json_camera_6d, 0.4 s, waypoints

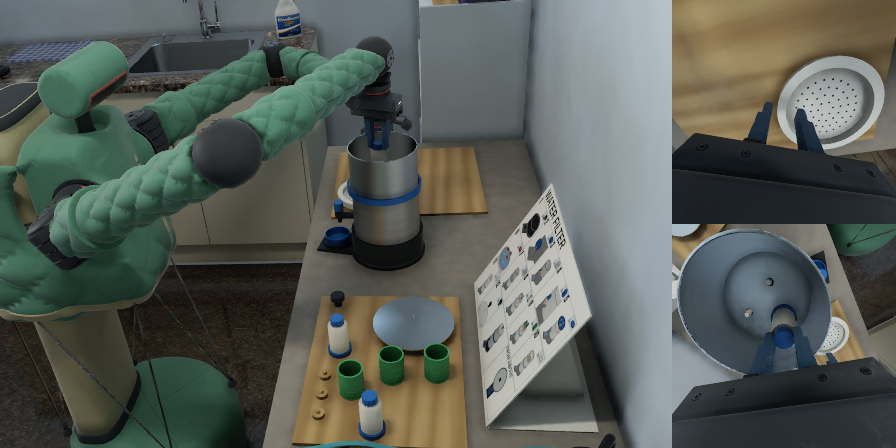R 99 -191 1611, 8 84 54, -88 -19 43, 26. L 124 -166 1962, 9 84 53, -49 50 -71, 32. Base. Camera 984, -8 -84 -53
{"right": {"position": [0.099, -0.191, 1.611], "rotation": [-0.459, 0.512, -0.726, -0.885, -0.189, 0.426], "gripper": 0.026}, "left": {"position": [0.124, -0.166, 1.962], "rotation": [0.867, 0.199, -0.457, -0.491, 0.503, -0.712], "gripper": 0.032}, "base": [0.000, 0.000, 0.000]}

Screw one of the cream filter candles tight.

{"right": {"position": [0.100, -0.188, 1.613], "rotation": [-0.987, 0.147, -0.068, -0.136, -0.524, 0.841], "gripper": 0.017}, "left": {"position": [0.124, -0.166, 1.962], "rotation": [0.867, 0.200, -0.457, -0.491, 0.503, -0.712], "gripper": 0.032}, "base": [0.000, 0.000, 0.000]}
